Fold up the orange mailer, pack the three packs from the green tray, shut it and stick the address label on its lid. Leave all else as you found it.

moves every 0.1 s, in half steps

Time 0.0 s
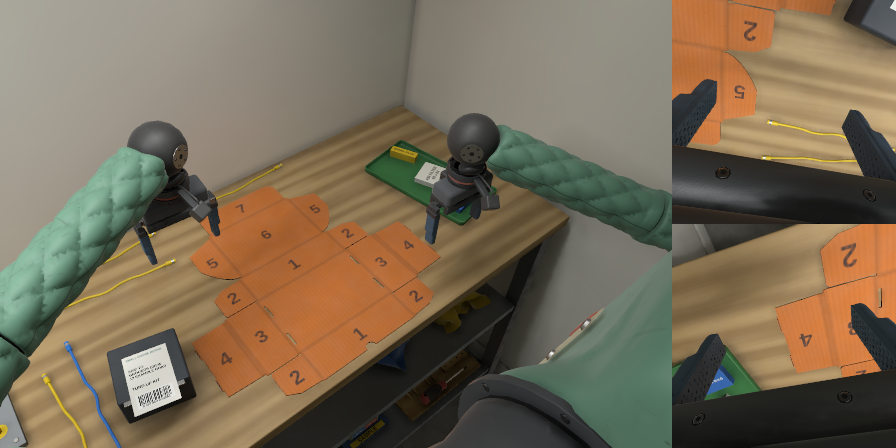C546 R559701437500600500418500442110e676678402 L433689412500600500418500442110e395641292

R500496498 L500498498
B498504504
B492515513
R497496494 B485529525
B478540536
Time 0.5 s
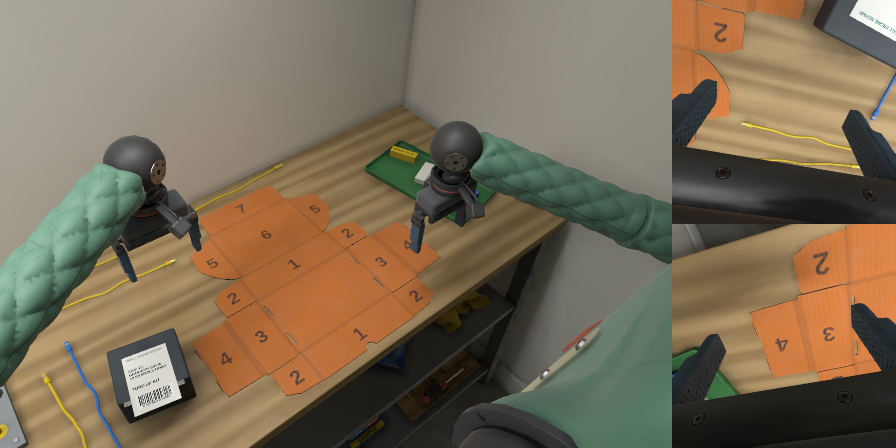C546 R548701429499600499421499438110e668679400 L423689399500600499421499439110e392641279

B473548544
L496496487 B472550546
B474547543
B479538535
B486525524
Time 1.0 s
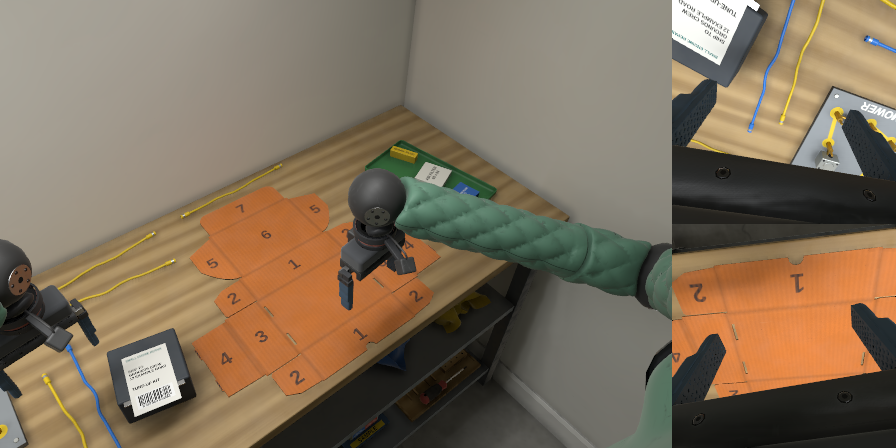C546 R515700397500600500431501428110e639678388 L396689349500600501431501428110e383641228

hold
hold
hold
hold
hold
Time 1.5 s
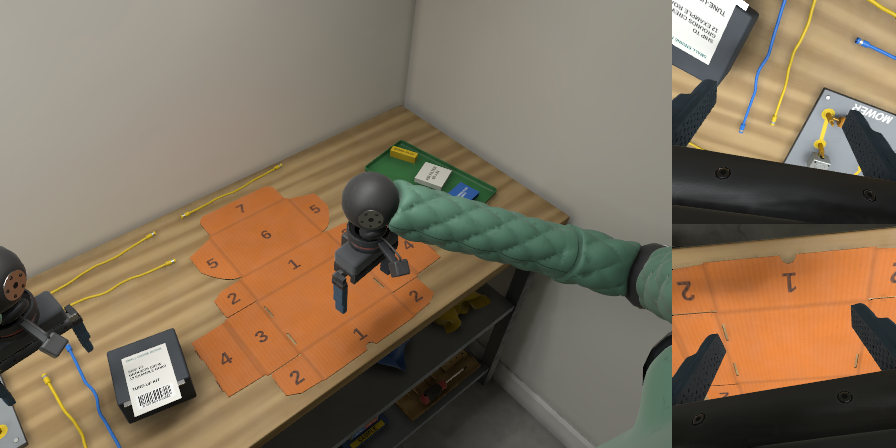C546 R514701399500600499431499427110e635678387 L395689349500600499432499427110e383641222

hold
hold
hold
hold
hold
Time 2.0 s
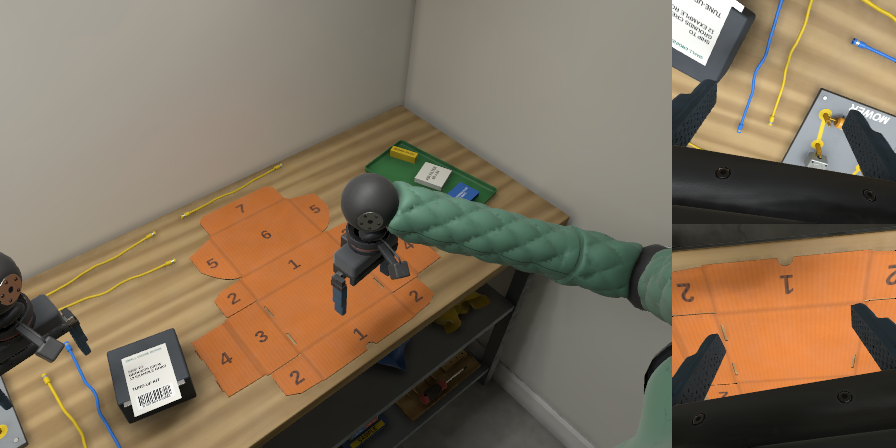C546 R514701397500600500431500427110e635678387 L395689348500600500431500427110e382641222

R504498500500500500460 L508498501500500500460
R519498510500502502460e521464525 L541506507502502500460
R535500525500506502460e549424546 L577514516502504498460
R548502536498508502465e559412548 L600520523502506498469
R550504536498508502500e551436527 L602520525502506498500
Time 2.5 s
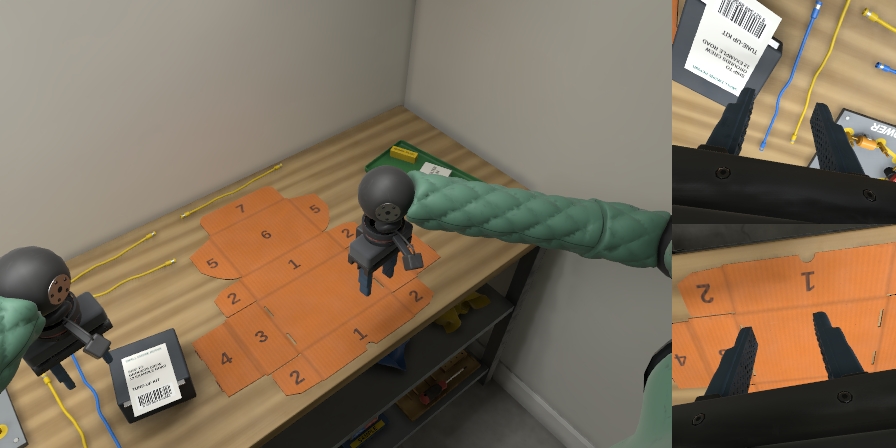C546 R521702403499600499429498430050e645666393 L411692352501600501429501429050e385645227

R548504534498508504500e544462505 L601522527502508498500
R546504534498508504500 L600520525502506496500
R546504534498508502500 L600520525502506496500
R544504534498508502500 L600520525502506498500
R542508532498506502500 L600520525502506498500
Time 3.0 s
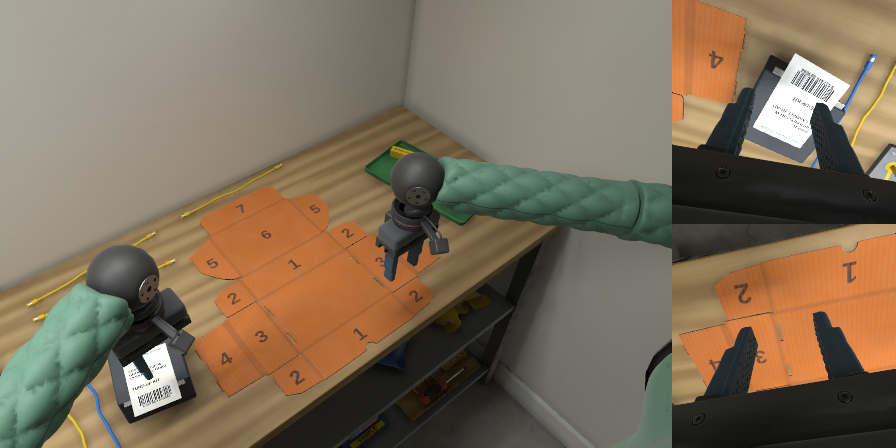C546 R532703413496600497424495435050e658655393 L437698359503600502425504433050e391654238

R540514531498506502500 L602522523502506496500e533528557
R537522527500506502500 L600522525502506496500
R531528522 L598524524502506498500
R528536518 L590534521502506498500
R524542517500502500500 L584546519
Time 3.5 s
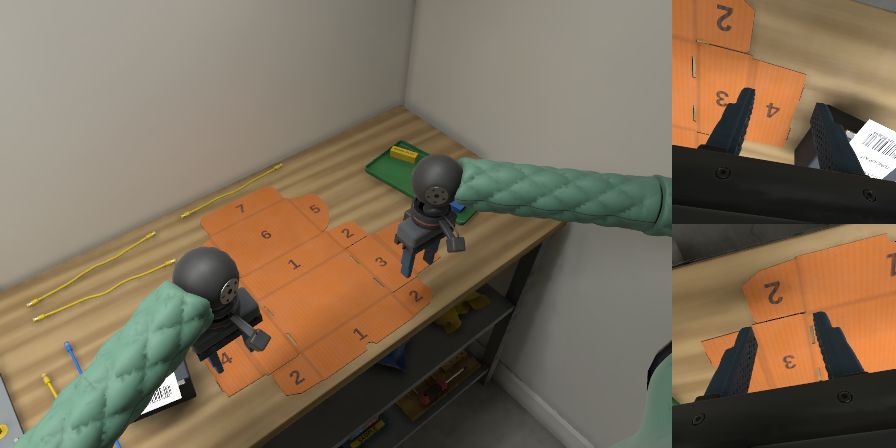C546 R541712420495600496422494438050e666649391 L462706366505600504422506438050e401662251

R521548513 L574560517
R517550512 L568568517
R517552510 L565576514
R517550510 L561574514e544534532
R511530505 L539546507
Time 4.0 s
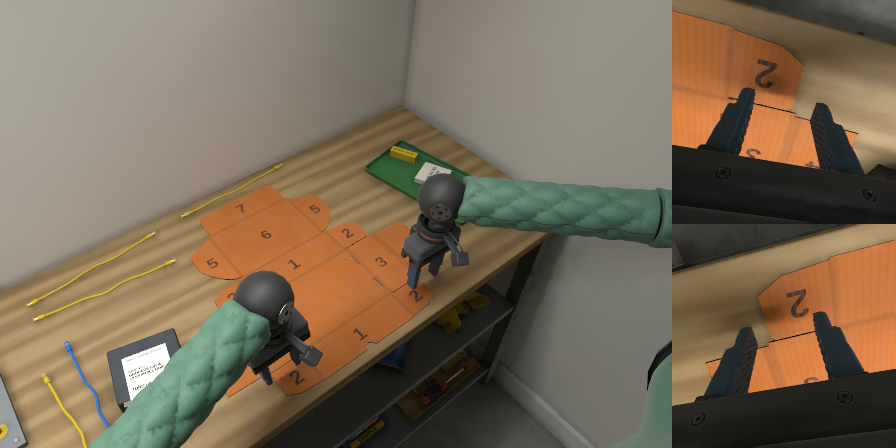C546 R546725423495600496422493438050e668651388 L479725371505600504422506438050e412672258

L514514502
hold
hold
hold
hold
L500496498
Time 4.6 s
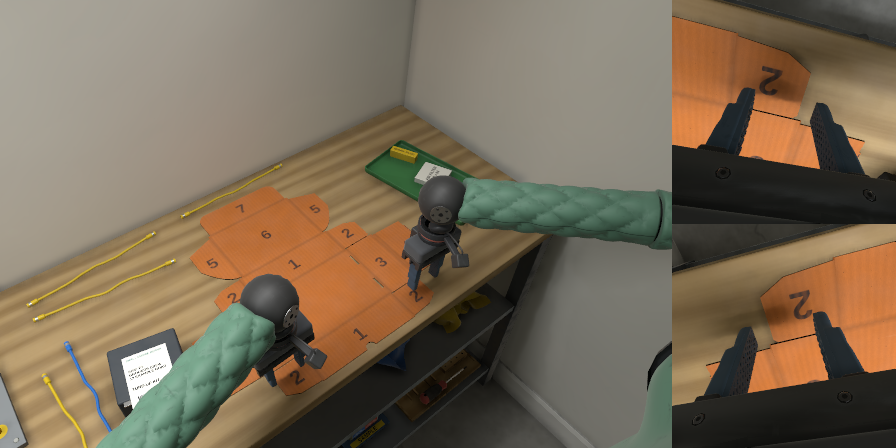C546 R546726423495600496422494438050e668651388 L479726371505600504422506438050e413673259

R500494496 L500494496
hold
hold
hold
R500518496 L499518496500502500500
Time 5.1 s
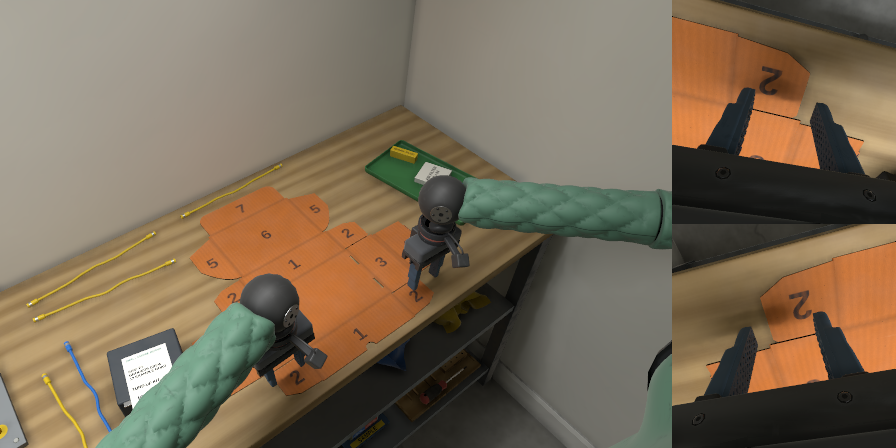C546 R546725423495600496422494438050e668651388 L479725370505600504422506438050e413673259

R499538496 L497540496
R499540496 L498540498
R498524498 L502524498
R493510493 L508510503
R488500486 L513502508
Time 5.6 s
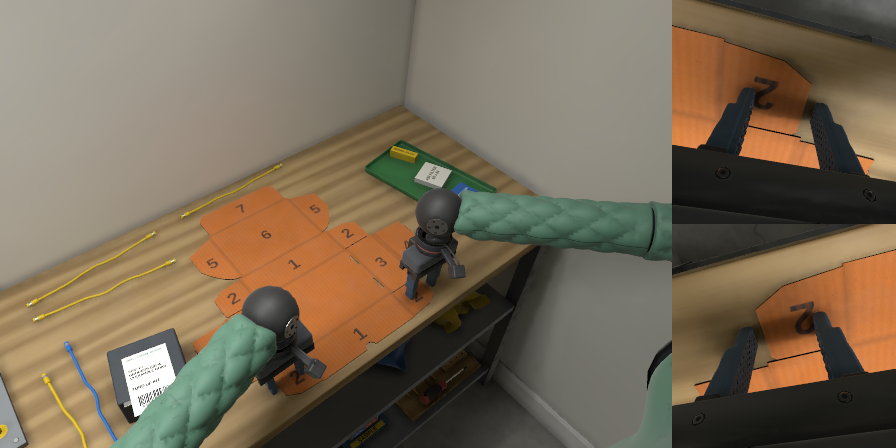C546 R545733423495600496422494438051e666656386 L479733371505600504422506438050e415675258

R488496486 L511496507
R497496494 L506496503
R506496503 L509496505
R515496510 L519496510
R519496512 L524496515
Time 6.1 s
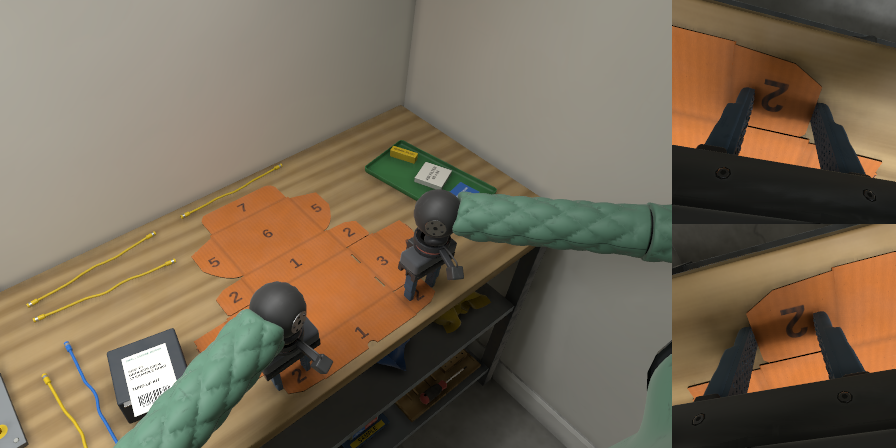C546 R545733423495600496422494438051e666656386 L482733373505600504422506438050e417676261

R519496510 L524496515
R513496506
hold
L502496498
L502496498
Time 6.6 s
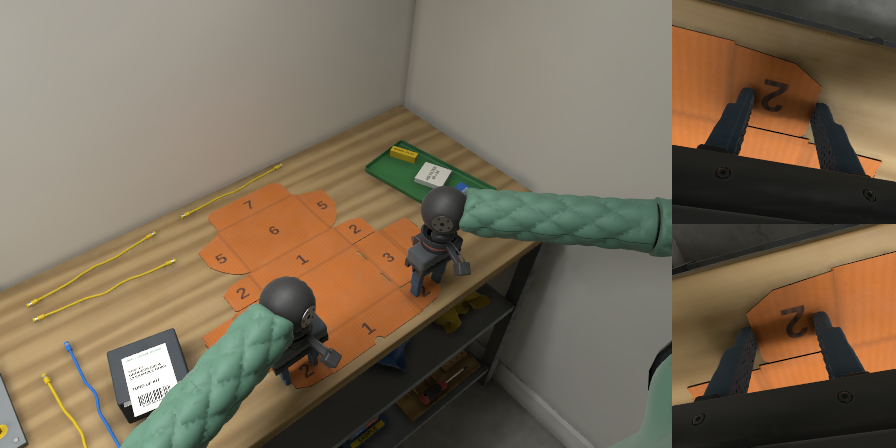C546 R548733425495600496422494438051e668653386 L485733375505600503422506438050e419676263

hold
R497496496
R495494495 L504496500
R495486493 L506488501
R495476493 L508476501
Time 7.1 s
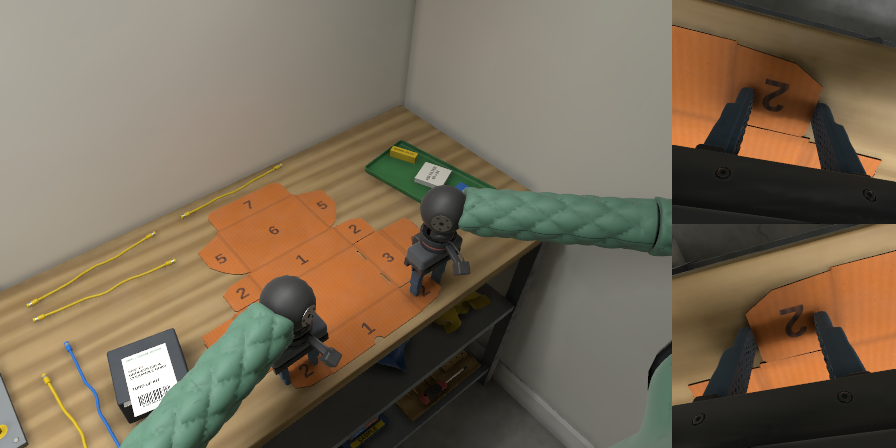C546 R548732425496600496422494438052e668653387 L485732375504600503422505438051e419676264

R489458489498500504500 L513456506502500496500e498486518
R488450486495500507500 L515450508507500493500
R500488498490498513500 L500486496512500487500
R517534510488498519500 L484534484514500482500
R511532505485500520500 L488534486515500480500
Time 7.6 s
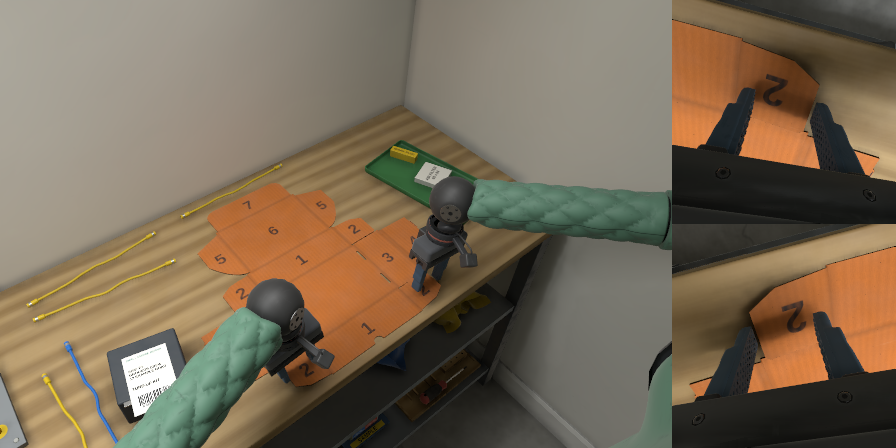C546 R549731425487599489423483438050e671650386 L484731374513599510423517439050e417677259

R497498496485502520486e506514483 L504500500517500480486
R491464491483500520500 L511464505517500480500
R490444487483500520482 L511444507516500482485
R473440472485500520500 L532438520517502480500
R458450463488500517490 L546450532514502482489e516506520
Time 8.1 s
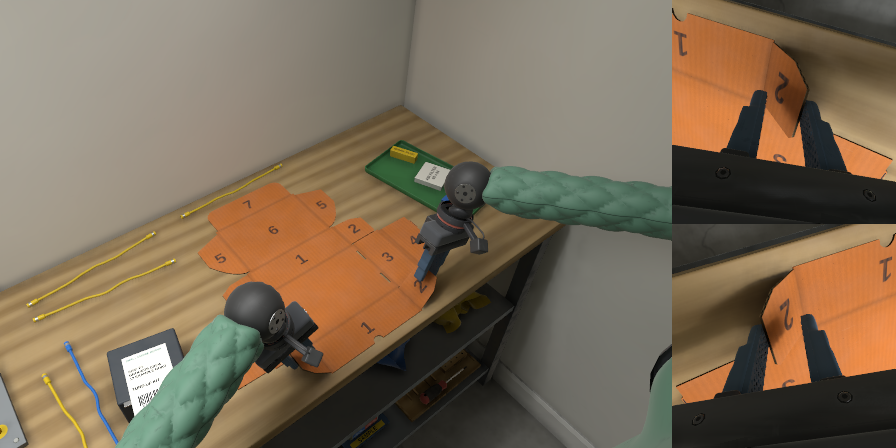C546 R545721422471593477427463442021e675648384 L488721377529593523427537443021e416679251

R450462462491500511500 L550462536509500489500
R447478457495500505491 L552478539504500497492
R447498453 L556498539
R449512455 L552512537
R457528460 L545528530
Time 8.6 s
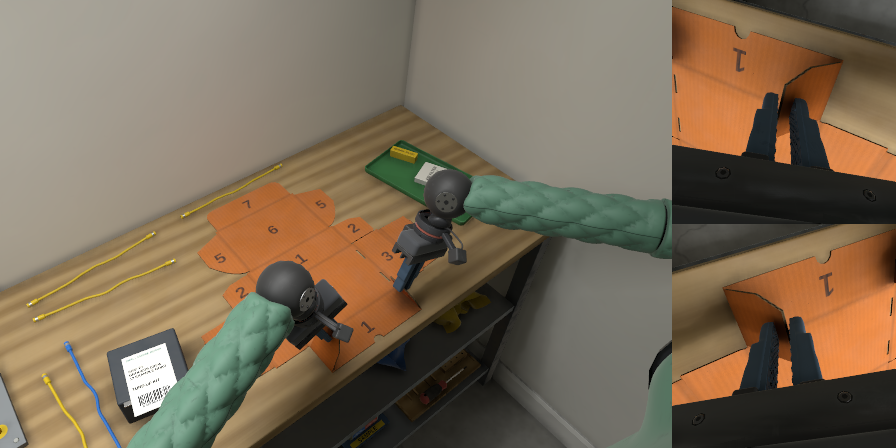C546 R532720412468591475429459443012e669656383 L501719388532591525428540444012e424681262

R460540465 L541540527
R471546474502500496500 L528546520498500502500
R484540484505500493500 L515542510495500505500e522502531
R511492507509500491500 L487494488493500509500e491484521
R541438529509500491500 L460438467493500511500e463466505
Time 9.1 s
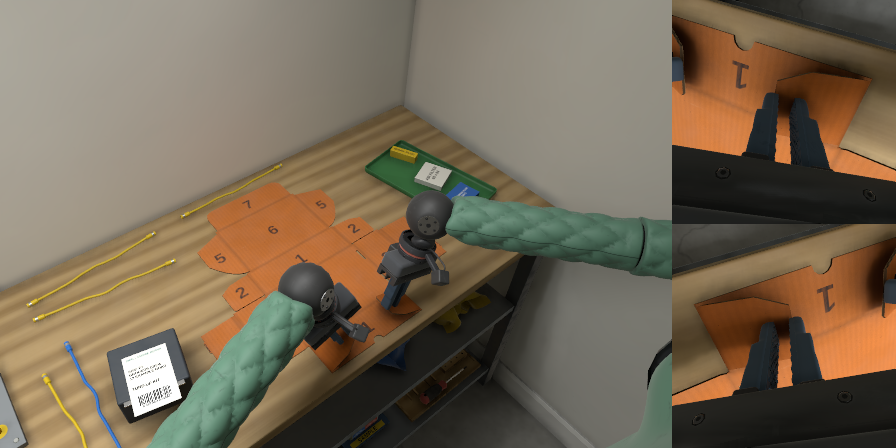C546 R529725410472594478427465442012e663663382 L504725390528594521426535442012e429682268

R555406541509500489500e532428534 L445404455493500511500e448456499
R557410543510500487540e528428532 L443410453491500511540e450456498
R554446555509500489540 L431446459491500511540e455464490
R551480575507500489540 L414480465491500511540e456468480
R542510582507500489540 L408508474491500511540e462474479
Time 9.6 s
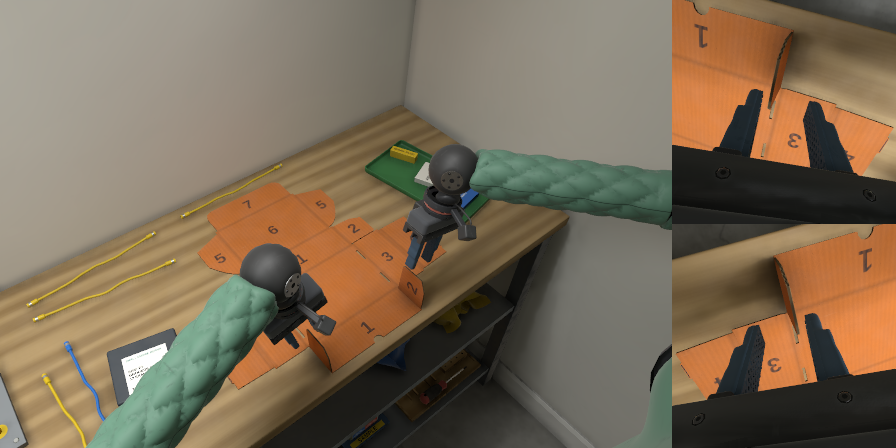C546 R543711425482597485424477440048e671645390 L486712380518597514423523440048e416673263

R532516585507500489540 L409516487491500511540e469474488
R520524585509500489523 L409522499491500511523
R511526586511500489500 L409530505491500511500
R506532581512500487500 L416532512490500513500
R502536581512500487500 L420536514490500513500
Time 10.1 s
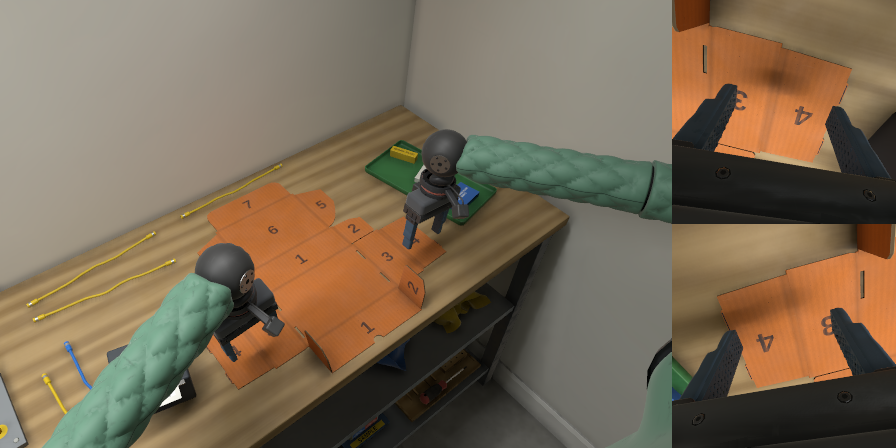C546 R547719448492599493422490438078e664647394 L463719382508600506422510439078e409667261

R499546568509500489500 L434544514493500511500
R499552552507500493500 L446552509495500507500
R501544526 L469544504e508502513
R501530506 L490530499e509502511
R502512496 L500512496
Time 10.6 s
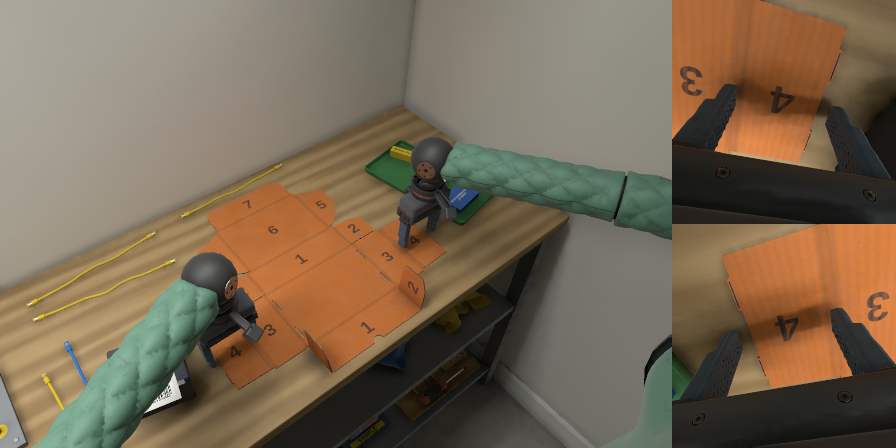C546 R546731458496600497422495438078e656654395 L453731384504600502421505438078e409666263

hold
R500496498
hold
hold
hold
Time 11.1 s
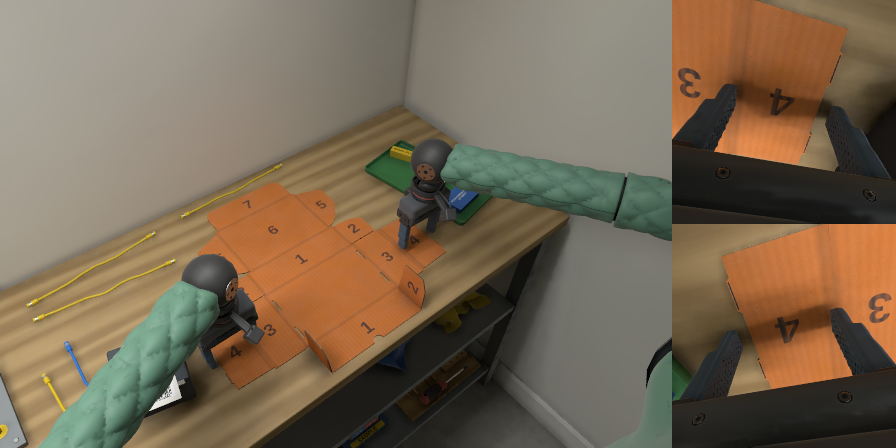C546 R546731458496600497422495438078e656654395 L453731384504600502421505438078e410666263

R498506500 L498506500
R496512500 L500514502500498502500
R489510493 L507512507
R485500488 L513502510
R486498486 L511498507
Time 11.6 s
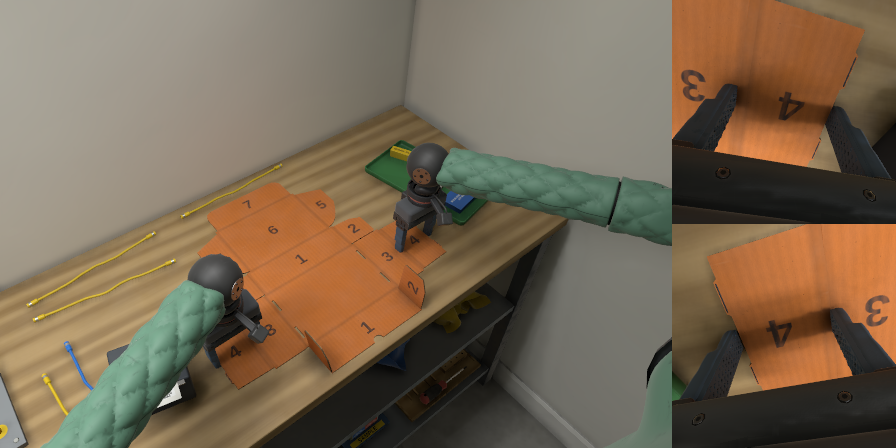C546 R544733457497600497422496438078e654656395 L454733386503600502422504438079e412667265

R491496491502500498500 L508496503
R495492493505500493500 L506492503495500505500
R495484493509500489500 L508486503493500511500
R491468489500500500500 L511468505500502502500
R488452484488500515500 L515450508512502487500
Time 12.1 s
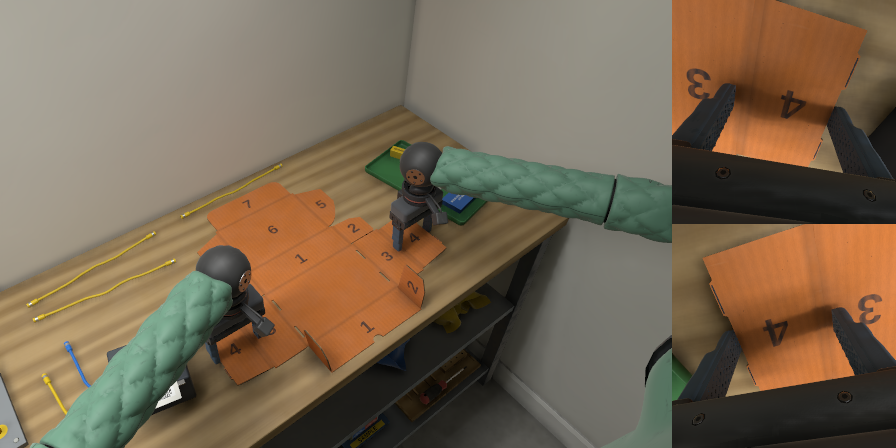C546 R544729457500600500421500438080e653656396 L455729387499600500422499438081e412666268

R479438477481500524500 L525436513519500476500
R470436470479500526500 L534436520522500472500
R458444463481500524500 L545444530521500474500e508508503
R451458456483500520500 L554458537517500480500
R444480451491498511500 L561478544507500489500
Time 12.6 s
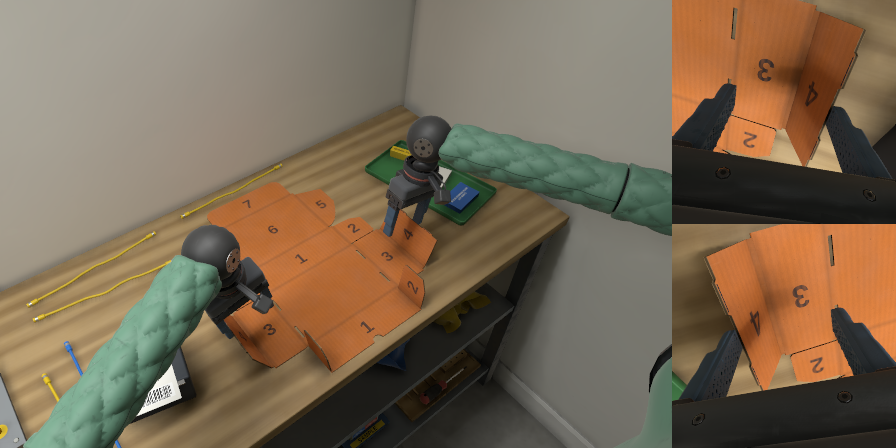C546 R535714450484598487423480439079e655654396 L463715393516598513424521439079e411666266

R449496455498500504500 L558494539500500496500
R491500489500500500500 L515500506
R541496529 L464498463502500498500
R568496551 L429498437
R564494554 L425496442e461492441
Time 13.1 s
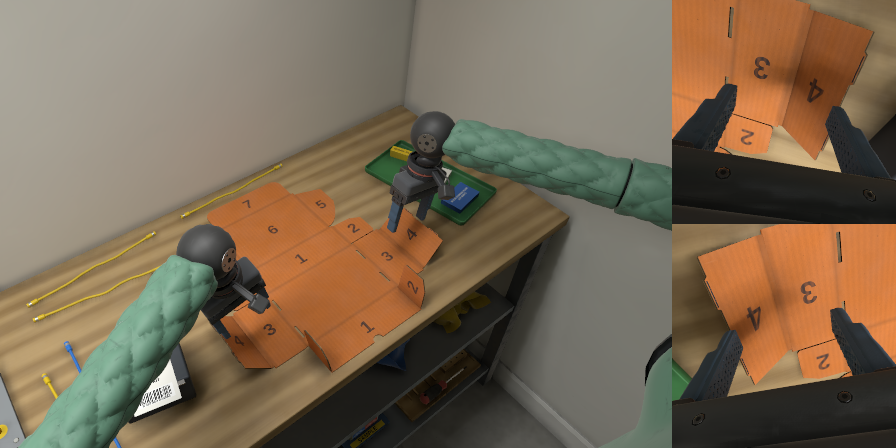C546 R540714454485598487423480439078e657652396 L458714389515598513424520439078e410666264

R516492565 L428494495500500500500e480478496
R464496578502500498500 L431496552
R428504578502500496500 L443502588498502502500
R421510565505500495472 L455512589495500505472
R423520533509500491500 L484520583493500509500
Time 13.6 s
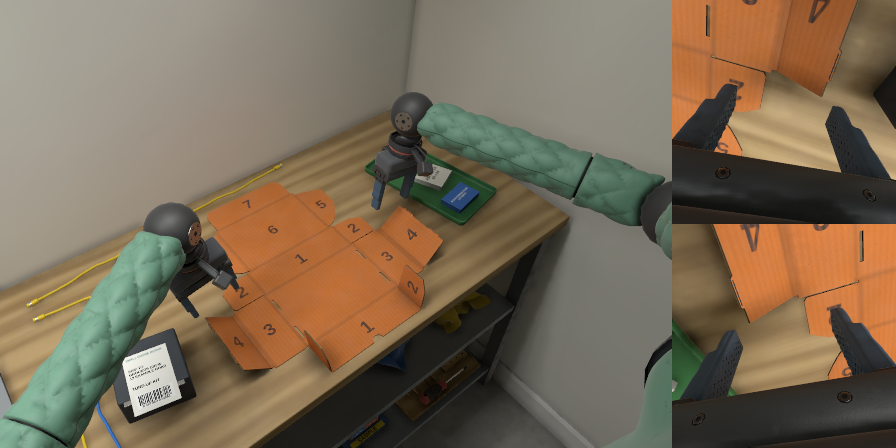C546 R529716472487599489423483439078e641657402 L443716405514599510423517438078e410660272

R427530501512500487500 L514532568492500513500
R437550476511500489500 L534550553492500513500
R449560469509500491500 L538562537493500511500e567500577
R470554478 L526556521495500507500
R489536493 L509536507500500504500
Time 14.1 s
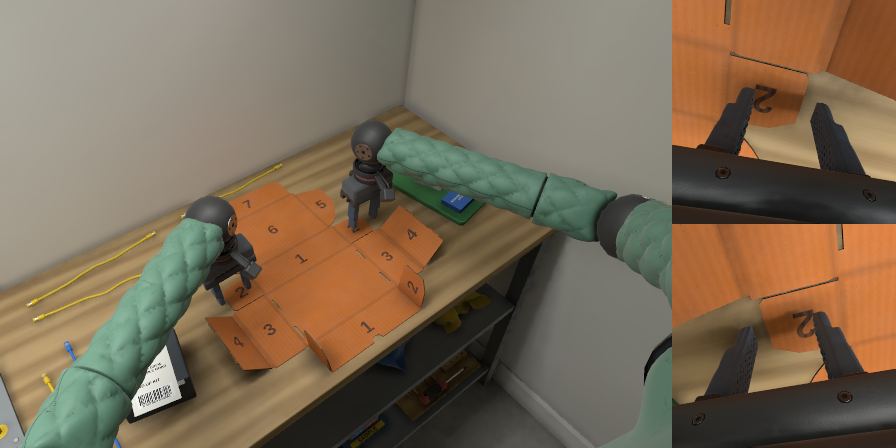C546 R516729469495600496422493438050e626665402 L449729416505600503422506438050e422659289

R500516498502500500500 L500516498
hold
hold
hold
R500504500 L500506500
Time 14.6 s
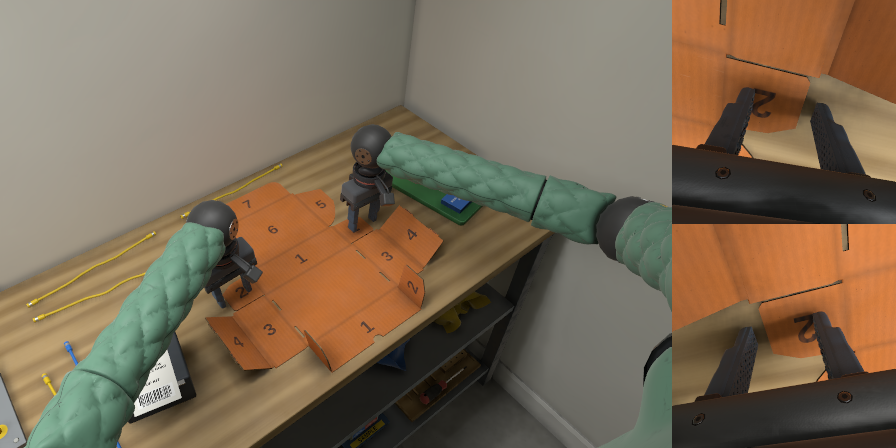C546 R516731468495600496422494438050e626666402 L450731416505600504422506438050e423660289

R498512500 L502514502
R493510493 L507512505
R487502488 L513500508
R487498488 L513498508
R491496491 L508496503
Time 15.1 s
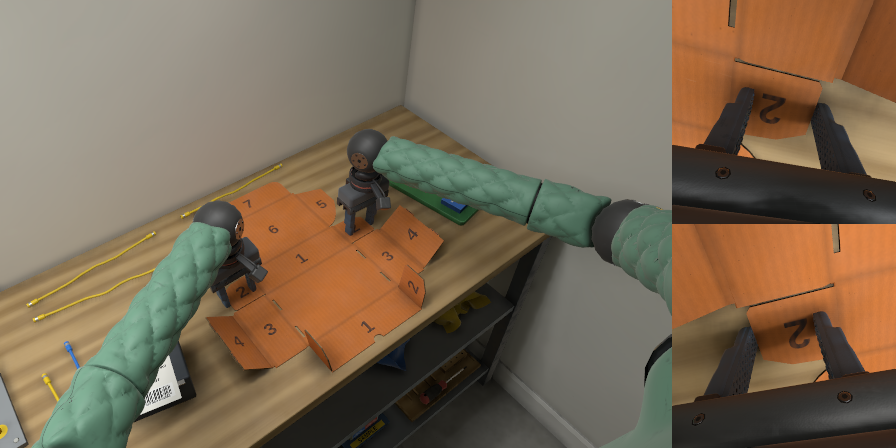C546 R514733467495600496422494438051e624668402 L451733418505600504422506438051e426660291

R495486493 L506488501
R493474491 L506476503
R489454489498500504500 L511454505504500497500
R488450486495500505500 L515448506507500495500
R502488496491500511500 L502486496510500487500e497504492
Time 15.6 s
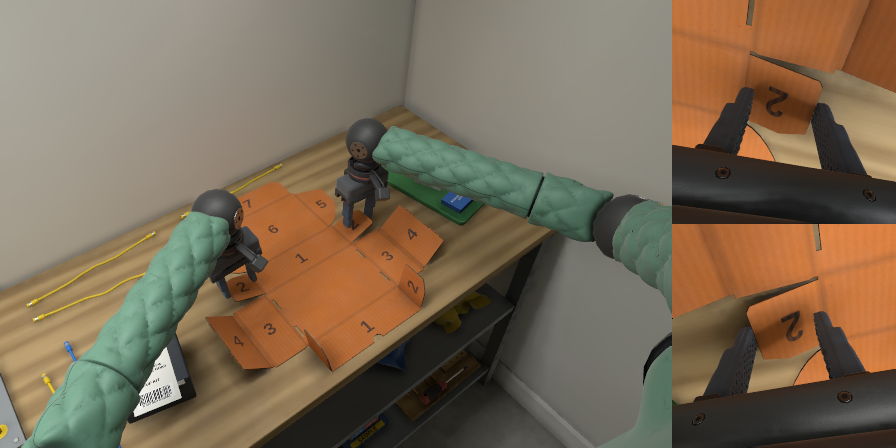C546 R513725467494600495422492438051e625666403 L453725419506600506422508438052e424659291

R517532508486500518500 L486532484514500482500
R513536508483500520500 L488536486517500480500
R496500498485500520486 L504500500517500480486
R491462489485500520500 L509462505517500480500
R492442487485500520480 L512442503514500482480
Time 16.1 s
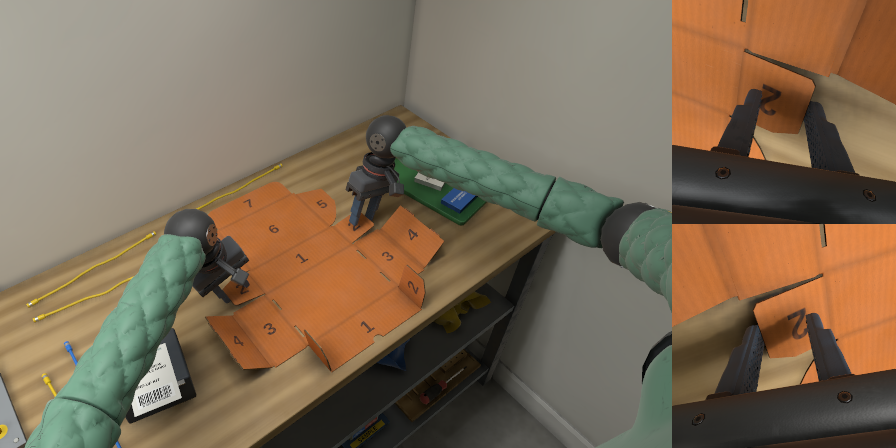C546 R515728468479596483424473441039e628668400 L450729417521596517425527440039e421665282

R471438472486500518500 L532434518516502482500
R458450463486500516490 L547448530514502484489
R451462460 L550464538507500489500
R449478457498500504491 L551480541503500494491e538490553
R447498455 L553496541e541490556
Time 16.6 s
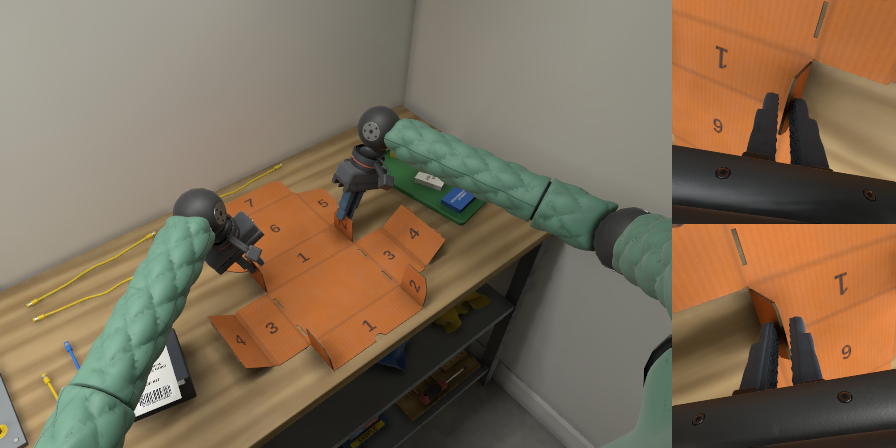C546 R504717459469592475428460443012e625670399 L462717427532591525428541443012e425665286

R449512455 L552512537e548496552
R455526460 L547528530e554502549
R462538465 L539540525500500502500e555502545
R471546474502500498500 L530550518498500504500
R482542484505500495500 L517546510495500505500
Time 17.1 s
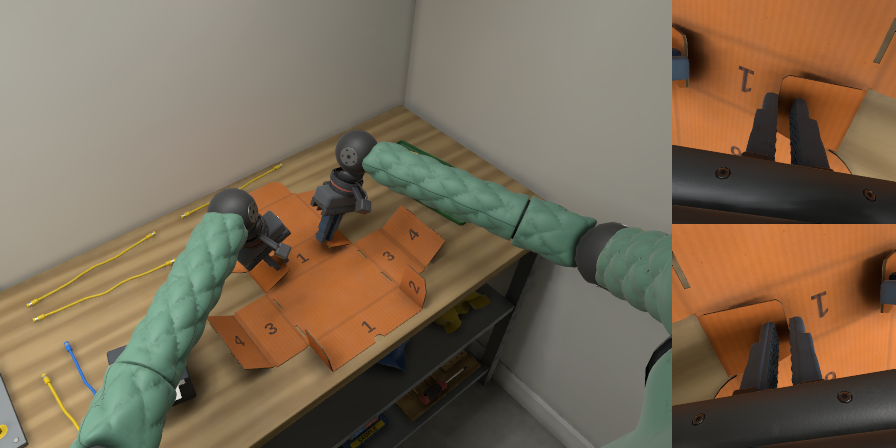C546 R493727451469592476428461443012e618676396 L473727434531592524428539443012e435666295

R511492507507500491500 L485496488495500509500
R539438529507500489500 L460438467493500511500
R555406541509500489500 L443404453493500511500
R556406533509500489488 L448404451493502511540e448456496
R534438488510500487500 L464436467495516507540
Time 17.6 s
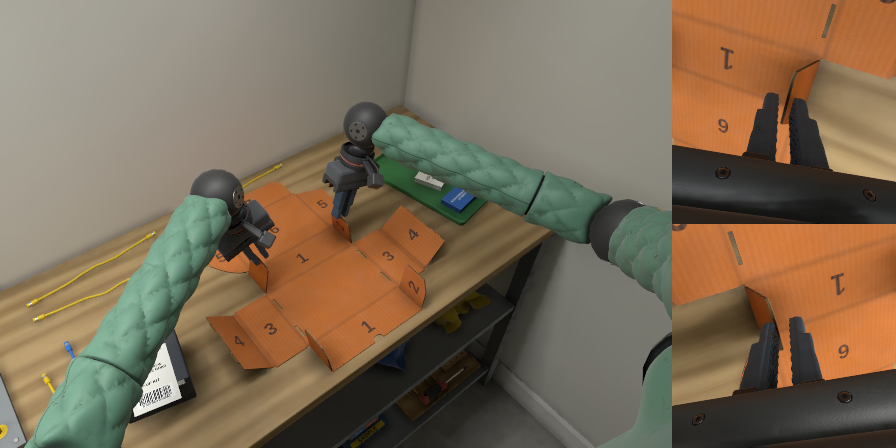C546 R502713458477596482425471441012e624668402 L463713427523596519425529441011e425660292

R511472443512500485500 L480470483498530504540
R500492417512500485500 L487488490498538502540
R503494414510500487500 L489490491498540500540
R507496410507500489500 L489490491500540500540
R513496411507500491500 L491490491500540502528
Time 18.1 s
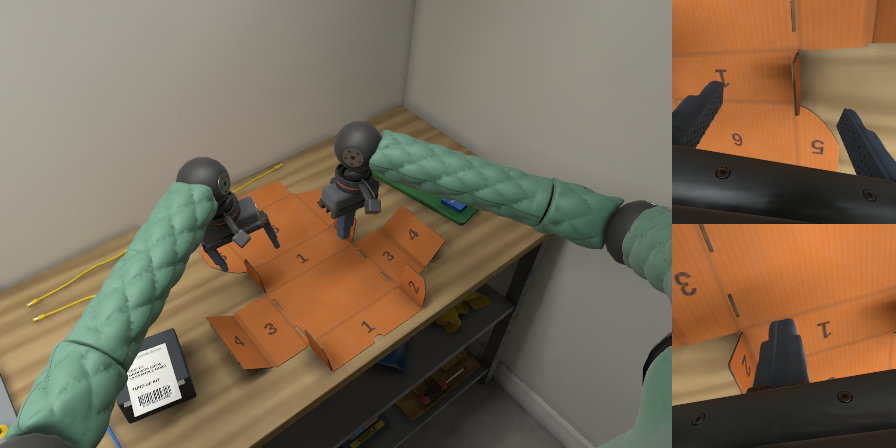C546 R505710437490599492422487439000e629667400 L459709424526596509408527471108e422654294

R517496413507500495500 L495490491500540502500
R521498414507500495500 L499490496500538500500
R523500414507500495500 L500492498500538500500
R523500414507500495500 L502494500502540502500e518474536
R523500416505500495500 L504496499502540502500
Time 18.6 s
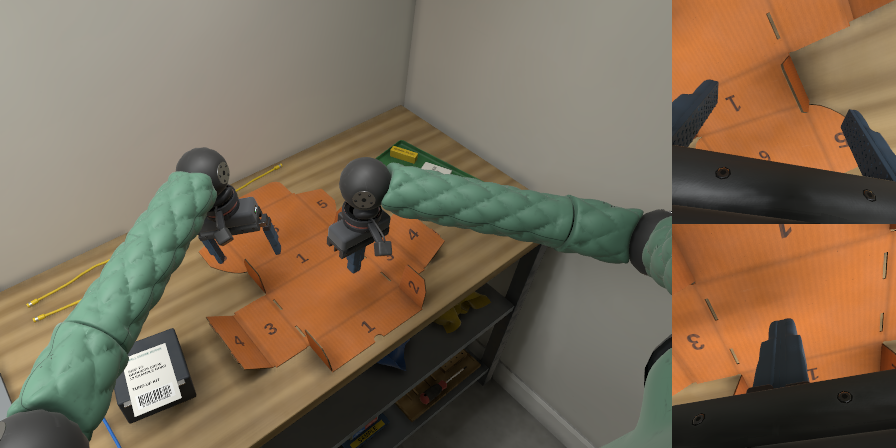C546 R510710416494600499422495438000e637668396 L459708424526597500404526505108e423649298

R521500414505500495500 L502494500500538500500
R519504412505500495500 L502494500500540500500
R515506413507500495500 L502494500500540502500
R507512414506500499500 L502494498500540502500
R501516415 L502496498500538502500
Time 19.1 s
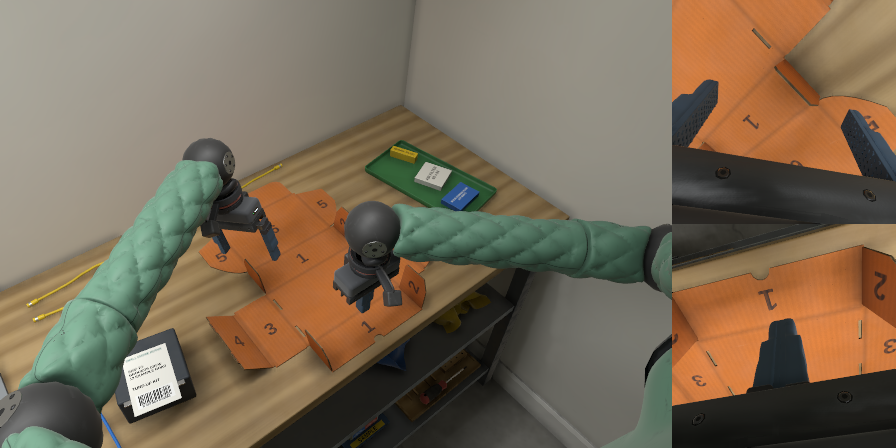C546 R513713394497600504421500438000e640671391 L459708425523597490411525538108e426645304

R494522417504498502500 L502502500500538500500
R488526420503498504500 L502512500500540500500
R479528425503500504500 L500528498500540502500
R469530430 L499542496502538502500
R458532436502500500500 L499550496502538500500e538500531
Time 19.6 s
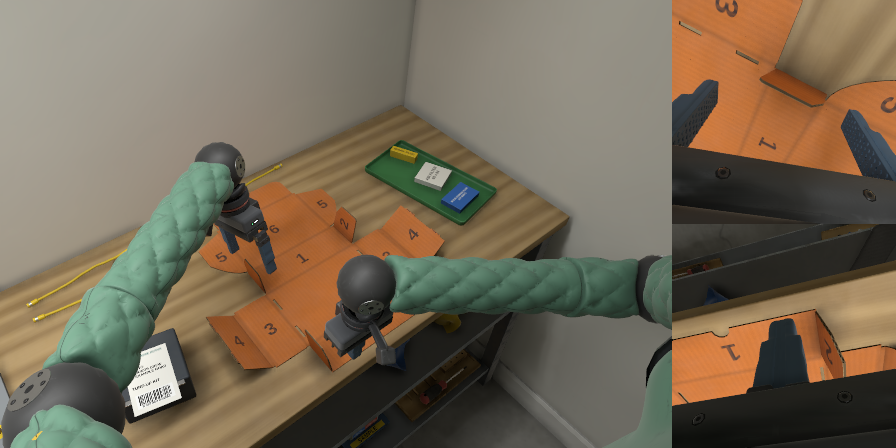C546 R508720375495600506422500438000e636681383 L459715425518597483430525567108e431643309

R453532444 L497552494500536500500
R466520466 L499532496500524502500
R488504486
L500496496
hold
